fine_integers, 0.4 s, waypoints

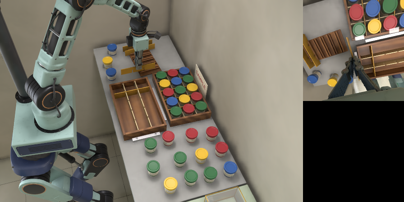R 393 274 105, -4 1 -100, 15 -99 -1, 2. Base. Camera 255 -836 1130, 12 65 -75, 98 -18 0
39331,27364,10495,-31237,-2370,570,173,0,0,0

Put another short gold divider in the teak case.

35795,14192,9787,-31374,-1793,1113,0,1,2,0
